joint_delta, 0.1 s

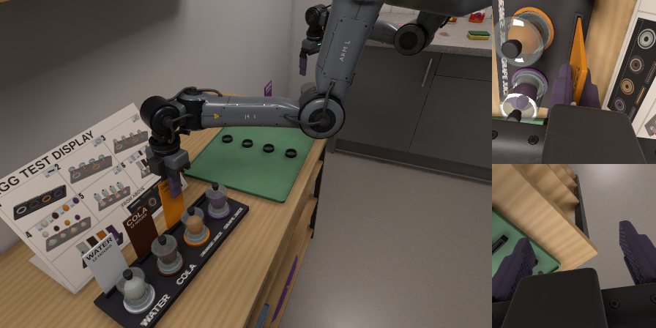R joints 17 -3 -11 80 -1 -97 12, 523 -147 152, 0 0 -100, 0 -100 0, 94. L joints -3 10 49 92 42 -96 22, 220 635 139, -4 8 -100, 92 38 0, 7. Torso joints 668. Base. Camera -367 797 680, 65 -43 -63, -58 -81 -4

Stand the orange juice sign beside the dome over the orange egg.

L511498516492494495489493 B500500500
